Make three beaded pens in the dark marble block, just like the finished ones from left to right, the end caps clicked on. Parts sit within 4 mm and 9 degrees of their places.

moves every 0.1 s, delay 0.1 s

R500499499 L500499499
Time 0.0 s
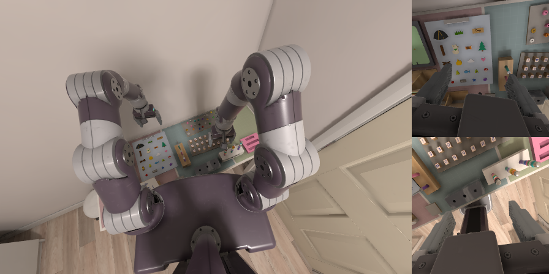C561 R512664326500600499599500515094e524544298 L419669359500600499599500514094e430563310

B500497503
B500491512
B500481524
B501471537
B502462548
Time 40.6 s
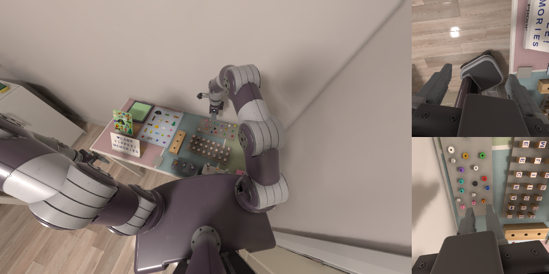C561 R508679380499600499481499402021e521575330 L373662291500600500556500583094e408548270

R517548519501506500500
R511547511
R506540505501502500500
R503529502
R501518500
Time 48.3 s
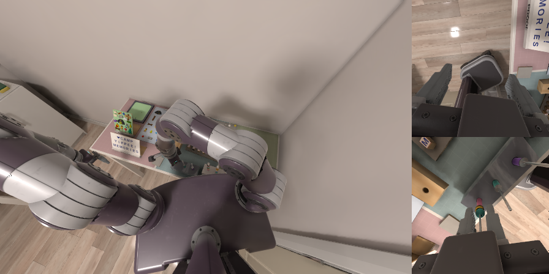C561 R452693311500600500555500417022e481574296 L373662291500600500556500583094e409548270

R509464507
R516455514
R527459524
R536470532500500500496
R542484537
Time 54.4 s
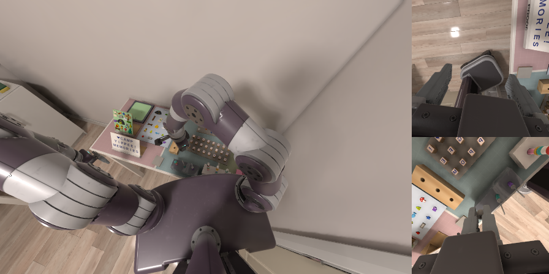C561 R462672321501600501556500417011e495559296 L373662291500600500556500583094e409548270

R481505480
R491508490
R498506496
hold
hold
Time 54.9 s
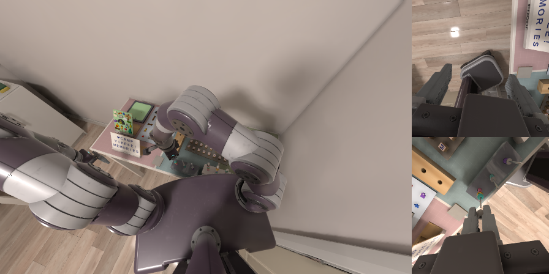C561 R453675312500600500555500417011e489561292 L373662291500600500556500583094e409548270

hold
R500500499
R499502498
R500504498
R501505499
R501505499
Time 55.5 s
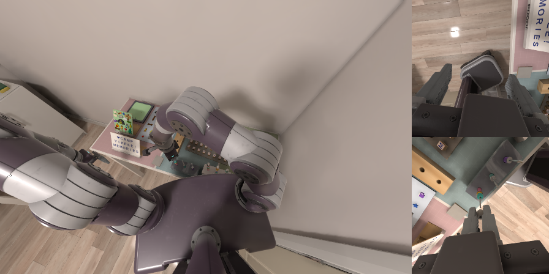C561 R452676311500600500555500417011e488562292 L373662291500600500556500583094e409548270

R501505499
R501505499
R501505500
R501505500
hold
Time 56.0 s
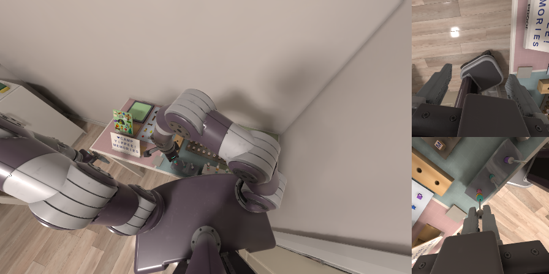C561 R452679312500600500555500417011e487564293 L373662291500600500556500583094e409548270

R501500499
hold
hold
R501508500
R501518500
R501523500
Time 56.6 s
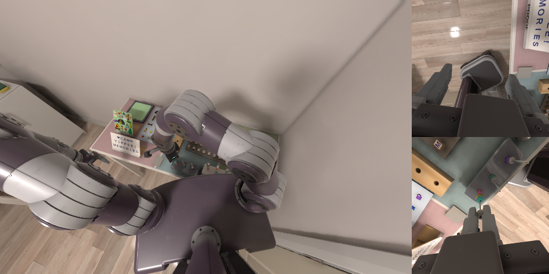C561 R452681312500600500555500417011e486565294 L373662291500600500556500583094e409548271

R500521500
R501514499
R501507499500500500510
hold
hold
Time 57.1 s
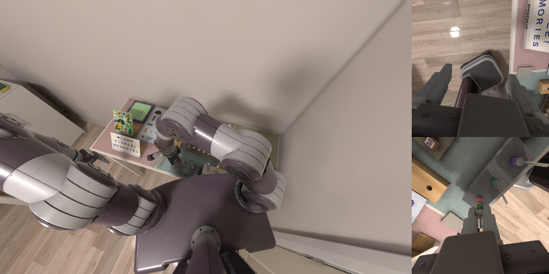C561 R452690312501600500555499417021e482572296 L373662291500600500556500583094e409548270

hold
R501498500
R502490500
R504480501
R511467505
R520460511
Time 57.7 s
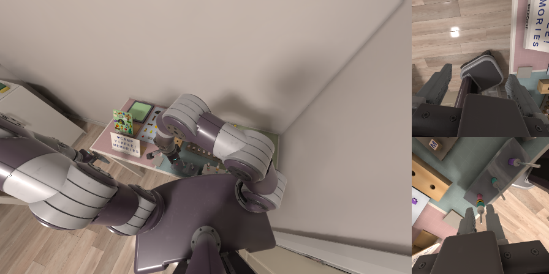C561 R453685312500600500556500417021e484569295 L373662291500600500556500583094e409548270

R533466519
R543478525
R549490528
R551497529
R551500530
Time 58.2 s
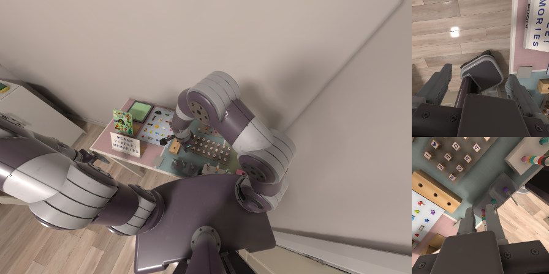C561 R474673325499600499555500417021e502556300 L373662291500600500556500583094e409548270

R551500530501500499500
R552500529
R552500529
R552500530
R552500530
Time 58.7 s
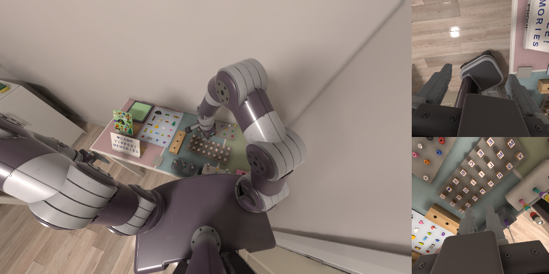C561 R499673341499600500555500417021e516556309 L373662291500600500556500583094e408548270

R552501529
R551503529
R550508529
R549515528
R545526525
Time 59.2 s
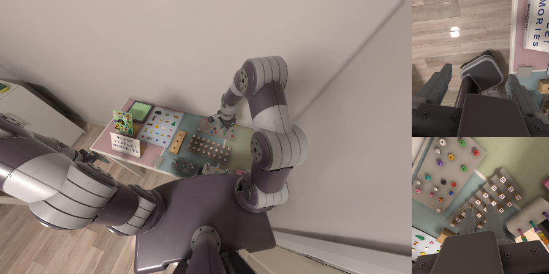C561 R524676356499600500556500417021e530561318 L373662291500600500556500583094e408548270

R540535522
R531544517
R523549512
R514547507
R508541503501500499500
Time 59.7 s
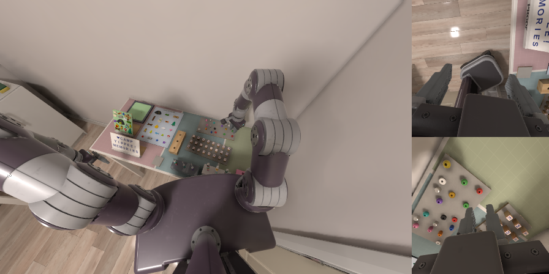C561 R537696364499600499555500417021e537575329 L373662291500600500556500583094e408548270

R504530501
R502519500
R501508500
hold
hold
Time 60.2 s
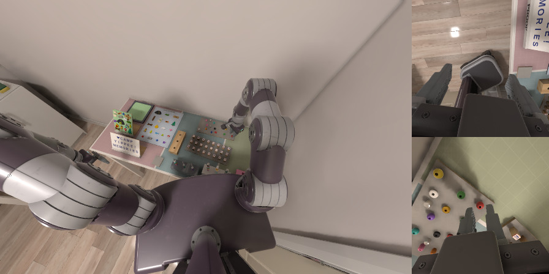C561 R539707365500600500555500417021e539587334 L373662291500600500556500583094e408548270

R500507499
R500515500
R500518500
R501515499
R501509499
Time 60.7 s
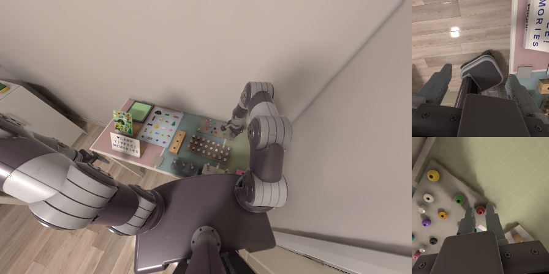C561 R539713365500600500555500417021e539591335 L373662291500600500556500583094e408548270

R501505499
hold
R500500499
R500499499500500500479
hold
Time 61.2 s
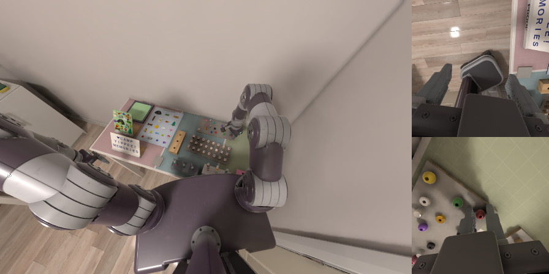C561 R539715365500600500555500417015e539594336 L373662291500600500556500583094e408548270

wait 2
R501498499
R501491499
R500481499
R498465498
R496453496
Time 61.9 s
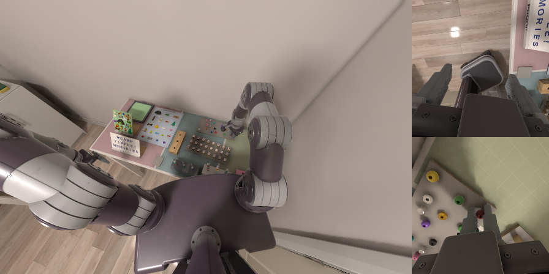C561 R538710364500600500555500417014e538587334 L373662291500600500556500583094e408548270

R491447493
R485448490499499500500
R478451486499498500500
R472456482499498500500
R464464478499498500500
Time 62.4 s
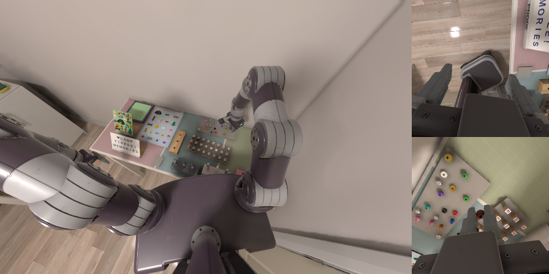C561 R531684360500600501557500418014e532565322 L373662291500600500556500583094e408548270

R459472474499498501500
R455481472499497501500
R454487471500497501500
R452493470500497501500
R452497469499497501500
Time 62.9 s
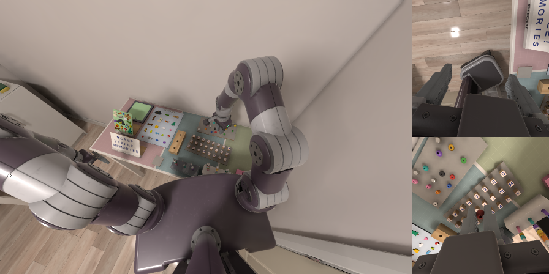C561 R512673348501600501560500420014e523557313 L373662291500600500556500583094e408548270

R452500469499497501500
R452500469499497501500
R451500469
R451499469500497501500
R452500469500497502500
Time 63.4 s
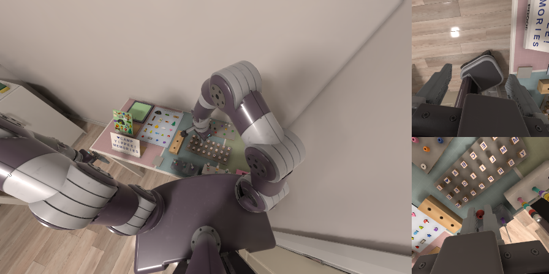C561 R485673332501600500564500423014e506556302 L373662291500600500556500583094e408548270

R452500469499497502500
R452500470499497501500
R453499470499497501500
R458500473
R466501477499498501500
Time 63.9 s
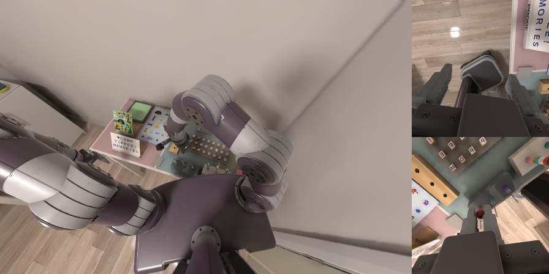C561 R463673318501600501567500426014e495558295 L373662291500600500556500583094e409548270

R479505485
R490507493500499501500
R497506497
hold
hold
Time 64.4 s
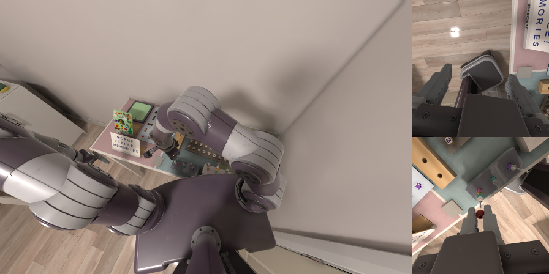C561 R453675312500600500569500427014e489562292 L373662291500600500556500583094e409548270

hold
R501500499
R500502498
R500504498
R500505499
R501505499
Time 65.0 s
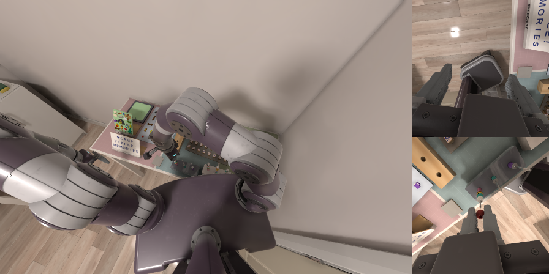C561 R452676311500600500569500427014e488562292 L373662291500600500556500583094e409548270

R501505499
R501505499
R501505500
R501505500
hold
